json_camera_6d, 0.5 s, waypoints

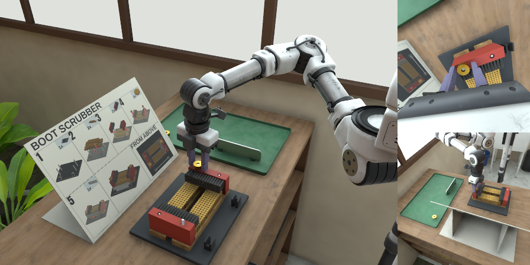R -2 89 997, 2 83 56, 78 33 -53, 36. Base. Camera 729, -2 -83 -55
{"arm": {"position": [-0.002, 0.089, 0.997], "rotation": [0.622, -0.446, 0.644, 0.783, 0.331, -0.527], "gripper": 0.036}, "base": [0.000, 0.000, 0.000]}

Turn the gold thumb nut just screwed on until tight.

{"arm": {"position": [-0.002, 0.088, 0.997], "rotation": [-0.006, -0.553, 0.833, 1.000, -0.021, -0.007], "gripper": 0.036}, "base": [0.000, 0.000, 0.000]}
